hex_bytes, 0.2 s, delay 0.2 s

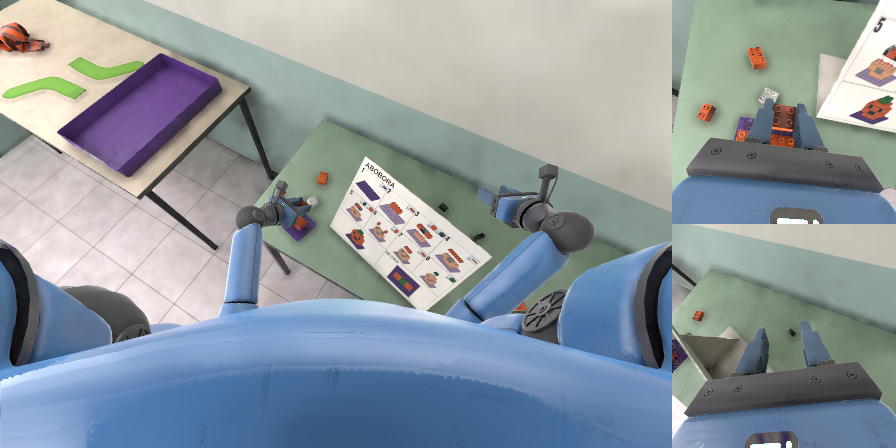R 400 593 356, -6 65 76, 100 0 8, 46. L -109 786 424, 52 65 55, 72 0 -69, 30. Base. Camera 891, 0 91 41, 100 0 0

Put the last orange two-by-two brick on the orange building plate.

8008008008008008008207547D07FC800800800FFC800800800
